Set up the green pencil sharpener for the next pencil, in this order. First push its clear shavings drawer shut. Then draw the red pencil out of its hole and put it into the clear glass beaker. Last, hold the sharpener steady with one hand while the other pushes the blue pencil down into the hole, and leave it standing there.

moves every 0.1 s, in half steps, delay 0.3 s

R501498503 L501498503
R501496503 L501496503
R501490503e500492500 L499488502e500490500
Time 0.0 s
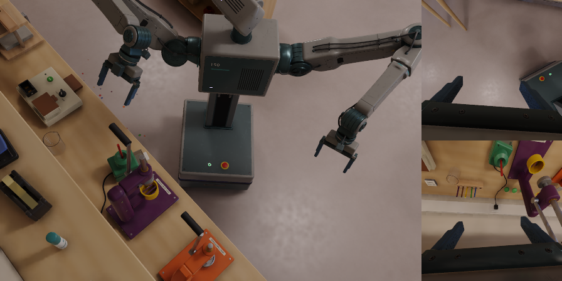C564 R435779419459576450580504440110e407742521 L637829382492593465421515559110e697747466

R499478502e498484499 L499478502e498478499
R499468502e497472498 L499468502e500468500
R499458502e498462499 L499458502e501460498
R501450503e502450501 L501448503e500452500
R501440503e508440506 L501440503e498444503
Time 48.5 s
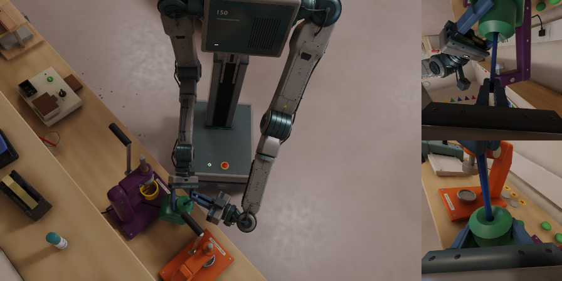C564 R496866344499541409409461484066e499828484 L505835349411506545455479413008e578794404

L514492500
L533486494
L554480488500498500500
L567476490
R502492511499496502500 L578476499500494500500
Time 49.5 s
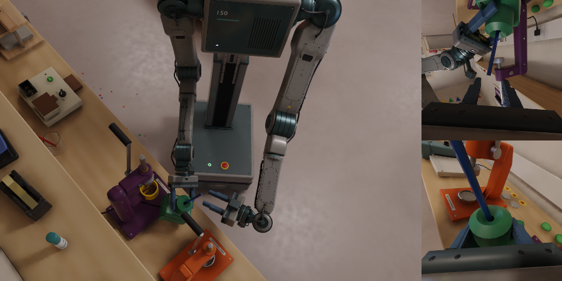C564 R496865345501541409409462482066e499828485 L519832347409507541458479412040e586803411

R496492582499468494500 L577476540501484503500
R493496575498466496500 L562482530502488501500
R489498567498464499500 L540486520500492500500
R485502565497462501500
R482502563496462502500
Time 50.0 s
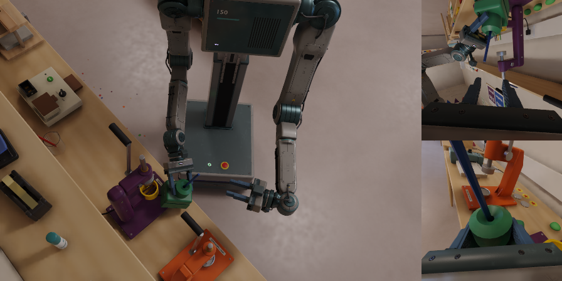C564 R496864362521541411413467464066e488827500 L539826356404507528471479407040e598818431

R481502564496462502500
R476498564497464501500
R474496564498468499500 L502496504
R466492564499470497500
R457490567502472494500
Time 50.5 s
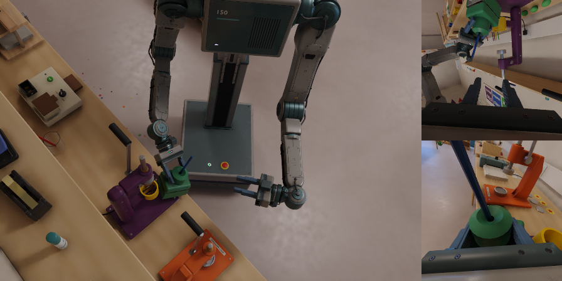C564 R493865376545540420426466441066e470824509 L544825358403507525474479406040e601820435

R448486564504478493500
R439486558504486493500
R433484549503494495500
R429484541503500495500
R424486533505504496500
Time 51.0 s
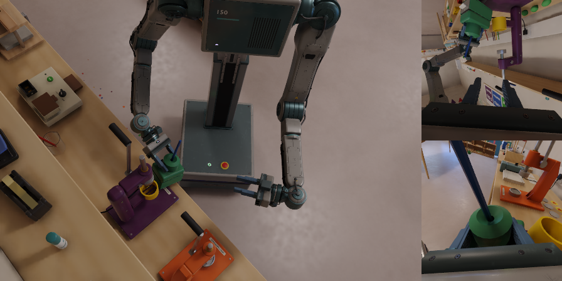C564 R484865390563539433440469426066e450817514 L544825358403507525474479406040e601820435

R420490526506506494500
R418494515507506493500
R417502505509506490500
R420508494513506487500
R420510490513506487500
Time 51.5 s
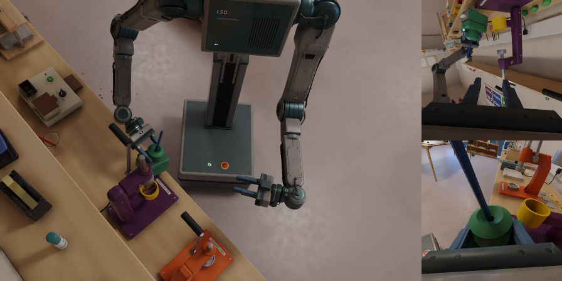C564 R465863399565539435439476424066e428803517 L544825358403507525474479406040e601820435

R422510486513506487500
R422510486512506489500
R431510487511506491500
R443508491508506491500
R460508495507504493500
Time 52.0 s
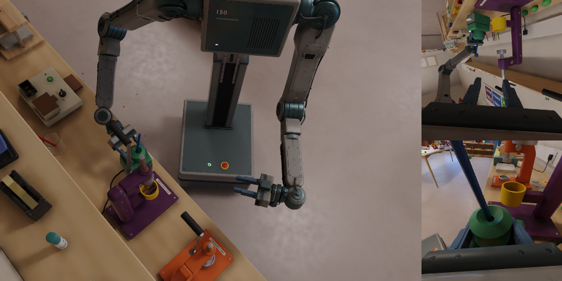C564 R449866398566539436435489425066e421800512 L543825358403507525474479406040e602820435

R477510499
R490512501
R499514502
R502510501
R501504503
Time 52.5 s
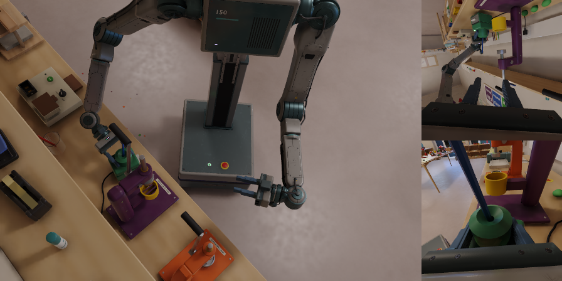C564 R436870395567540437432499427066e419801505 L543825358403507525474479406040e602820435

R502500501500500500529
hold
hold
hold
hold
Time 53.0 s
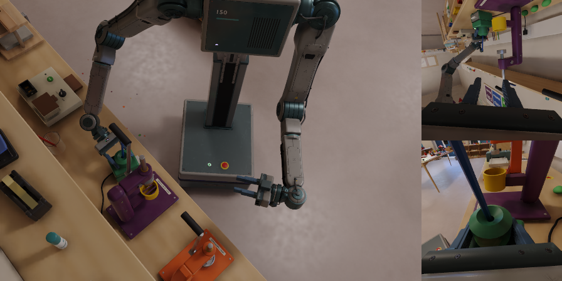C564 R436872395567540437432500427066e421803504 L544825358403507525474479406040e602820435

hold
hold
hold
hold
hold
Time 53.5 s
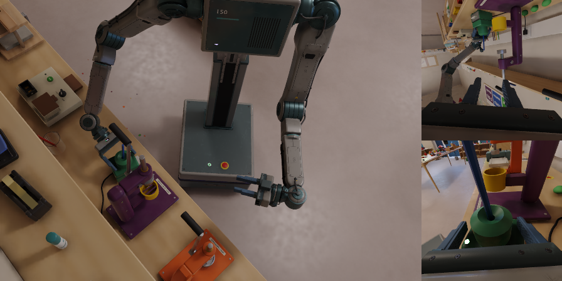C564 R436872395567539437432500427095e421803504 L544825358403507525474479406040e602820435

hold
hold
R499496502
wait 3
R488482514
R474466528
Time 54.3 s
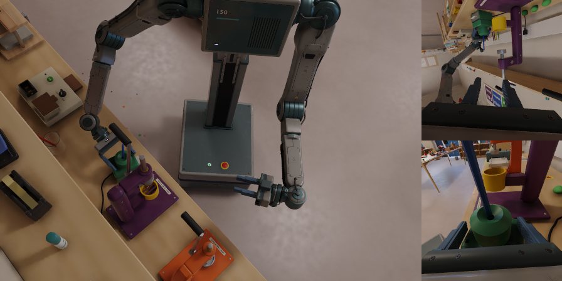C564 R436872395567539437432500427095e421802504 L544825358403507525474479406040e601820435

R459450543
R454442551
R450438553
R451438551
R459446543
R470460530
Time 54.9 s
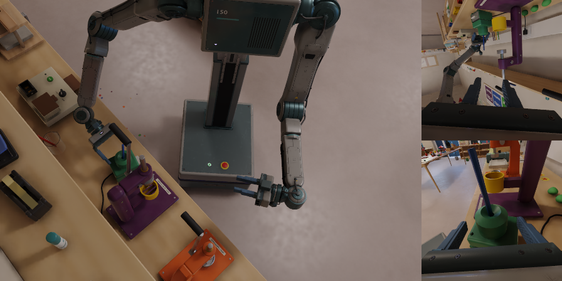C564 R429865401567540437432499427095e412793509 L544825358403507525474479406040e601820435

R486476517
R494488508
hold
hold
hold
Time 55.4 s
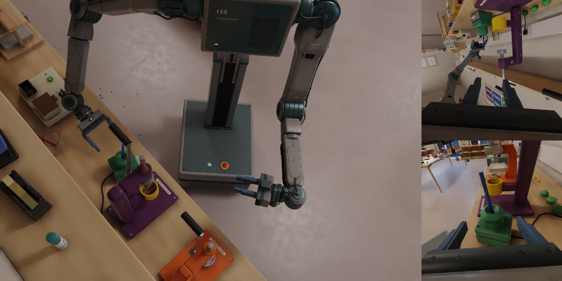C564 R421855410567540437432499427095e401775512 L544825358403507525474479406040e602820435

hold
hold
hold
hold
hold
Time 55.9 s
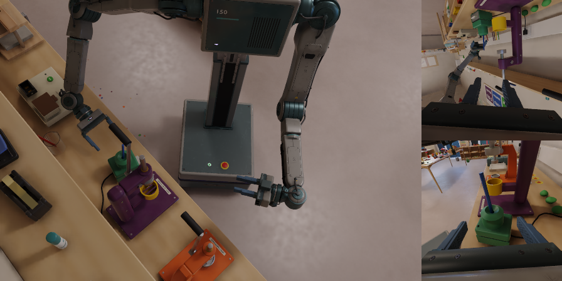C564 R420855410567539437432500427095e401775512 L544825358403507525474479406040e602820435

hold
hold
hold
hold
hold
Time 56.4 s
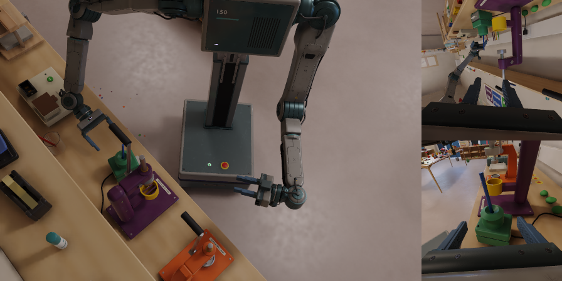C564 R420855410567539437432500427095e401775512 L544825358403507525474479406040e602820435

done
